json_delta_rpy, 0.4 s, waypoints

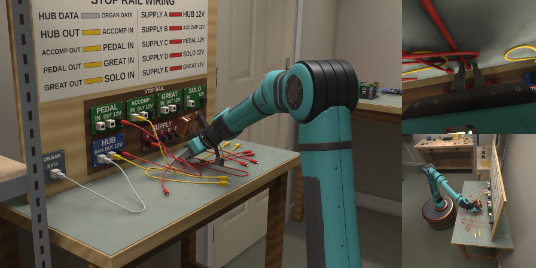R 724 -455 875, 76 -1 -64, 1 100 0, 18. Base. Camera -80 788 1374, 49 -83 -27, -86 -51 1

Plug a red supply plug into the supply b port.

{"arm": {"position": {"x": -0.1, "y": 0.2, "z": 1.5}, "grip": 0.00}, "base": {"forward": -0.1, "left": 0.0, "turn_left": 0.0}}
